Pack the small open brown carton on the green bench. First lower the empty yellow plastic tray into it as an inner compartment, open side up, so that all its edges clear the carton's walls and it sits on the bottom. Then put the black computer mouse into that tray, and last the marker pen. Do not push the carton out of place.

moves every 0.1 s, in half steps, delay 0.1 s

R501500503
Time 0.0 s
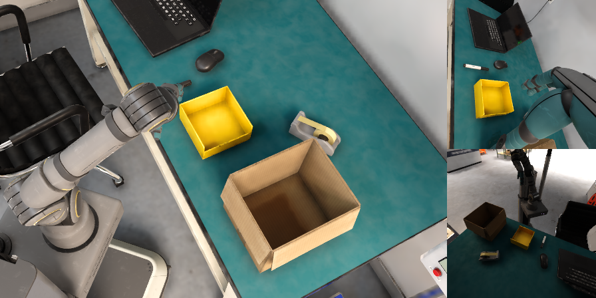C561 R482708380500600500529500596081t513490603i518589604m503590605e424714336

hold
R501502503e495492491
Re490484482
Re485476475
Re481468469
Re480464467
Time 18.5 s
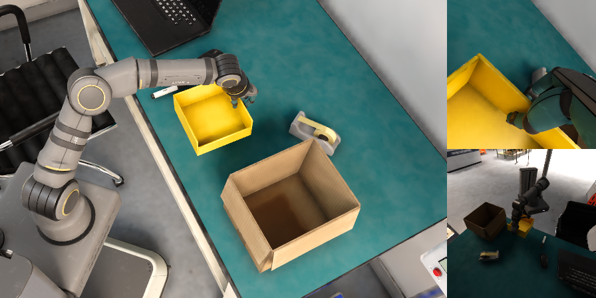C561 R526771432479598494589521541000t513531604i517544606m504544605e440716399

R526388406500508496500
R527398394
R529412384497502497500
R533422374498500495500
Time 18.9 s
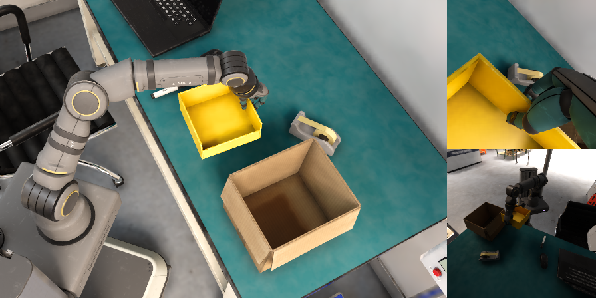C561 R530756420481598496591519537000t513531604i517543606m504544605e440712393

R538432370499498493500
R541438367501496494500
R545444369502496492500
R551446369502494490500
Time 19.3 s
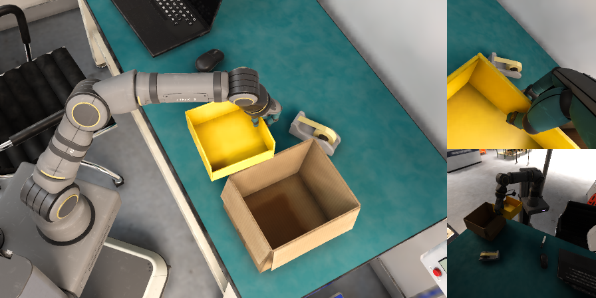C561 R537744399485599495591516538000t513531604i517544606m504544605e444709385

R559446375502494486500
R571448383502492481500
R586460403502492477500
R598476426501492474500
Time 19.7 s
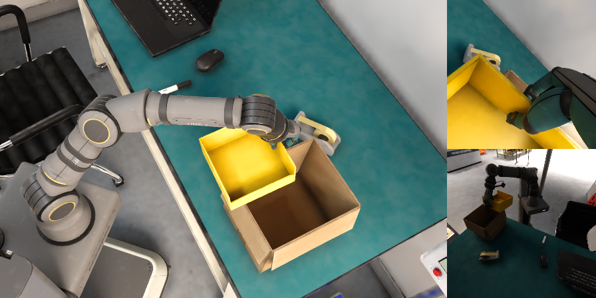C561 R546736380493600496591508541000t513531604i517543606m504544605e452710376

R592500454502492477500
R575516475502494481500
R549520489
R526512496501498494500
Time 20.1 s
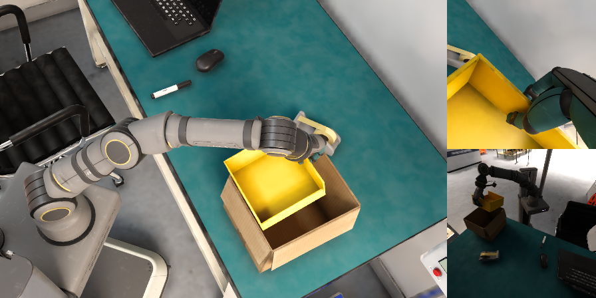C561 R560735372504600497589498545000t513531604i517543606m504544605e463717368

R511506501
hold
hold
hold
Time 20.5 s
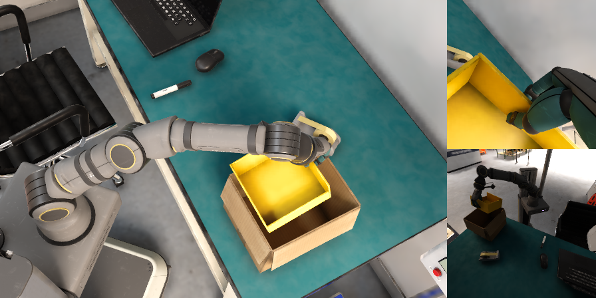C561 R562737372506600498589496545000t513531604i517543606m504544605e465719367

hold
hold
R497498503
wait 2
R498498504
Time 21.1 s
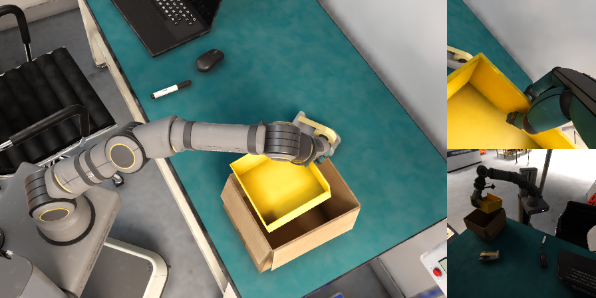C561 R562737372506600498589496545000t513531604i517543606m504544605e465719367

hold
hold
hold
R513518500499498497500
R529540498498496495500
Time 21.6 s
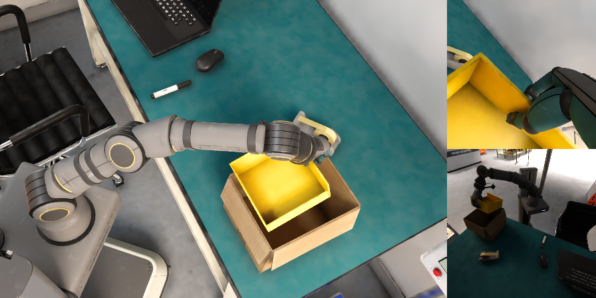C561 R562737372506600497589496545000t513531604i517543606m504544605e465719367

R544570500
R546592506500498500500
R542606508501500503500
R535614510504500506500e524542511
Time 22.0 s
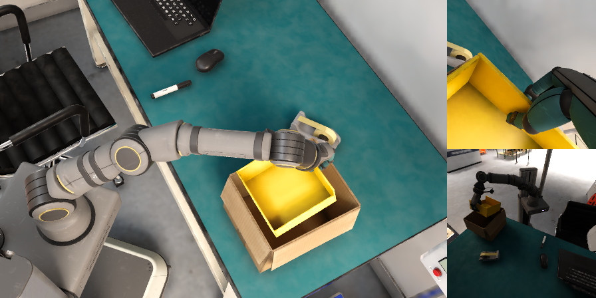C561 R568745372508600497588494547000t513531604i517543606m504544605e468722367

R522618506505500504500e515530520
R512620503507500503500
R503616499
R498610499504500500500
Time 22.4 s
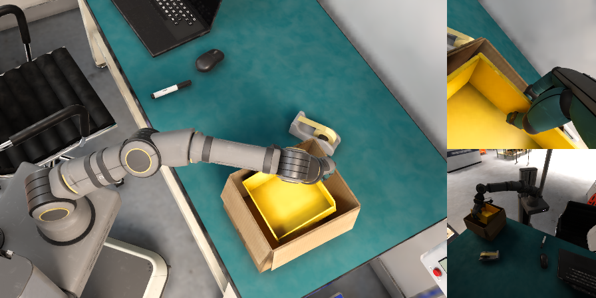C561 R572761373506600499588495547000t513531604i517543606m504544605e471727369

R496600498502500501500
R497588501
R499574502500500504500
R499564502
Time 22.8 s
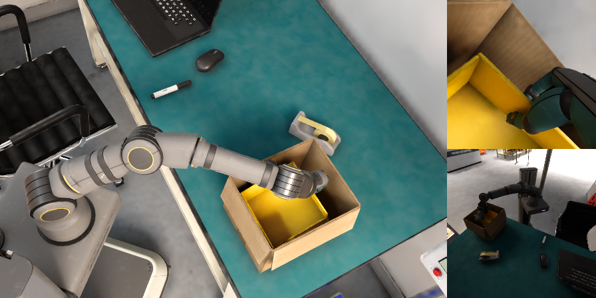C561 R572779373506600502588494547000t513531604i517543606m504544605e471729371

R500554500499500506500
R500548500499500506500
R498546499497500507500
R496546498497500507500
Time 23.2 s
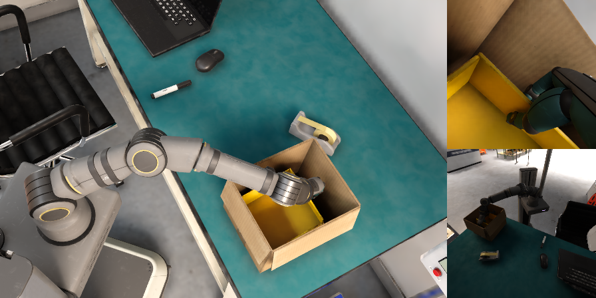C561 R572789373503600502588496547000t513531604i517543606m504544605e473732371

R492548498496498509500
R492550498496498509500
R492552498
R494550499
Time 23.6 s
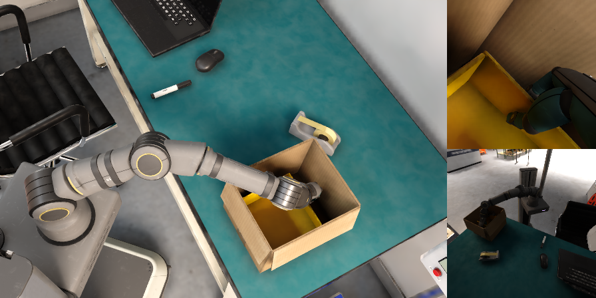C561 R572795372500600500588500547000t513531604i517543606m504544605e474735371

R496536498
hold
hold
R499502502
